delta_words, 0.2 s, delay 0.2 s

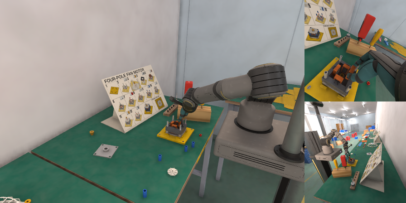R 150 481 895, -32 93 19, 50 -1 86, 12, tips 13 22 104, 12 55 105, 5 37 53. Base. Camera 577, 0 40 92, 100 -1 0

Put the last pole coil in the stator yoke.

R right 1 down 9 near 1 tipaway 0 close 12t501514496i502487496m500500500 B500500500
